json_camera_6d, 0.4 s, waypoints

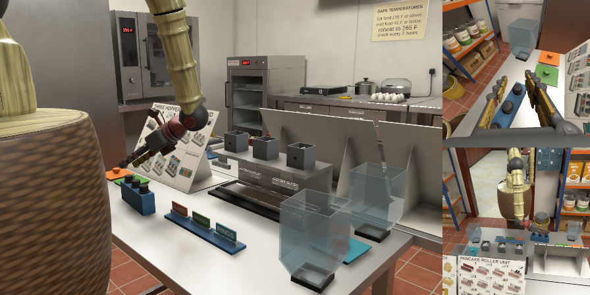R -286 43 1093, -76 46 46, 41 -22 89, 44. Base. Camera 435, -2 -97 -24
{"arm": {"position": [-0.286, 0.043, 1.093], "rotation": [-0.512, -0.859, 0.025, 0.406, -0.217, 0.888], "gripper": 0.044}, "base": [0.000, 0.000, 0.000]}

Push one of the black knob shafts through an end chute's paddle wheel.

{"arm": {"position": [-0.286, 0.080, 1.106], "rotation": [-0.513, -0.859, 0.006, 0.403, -0.235, 0.885], "gripper": 0.039}, "base": [0.000, 0.000, 0.000]}
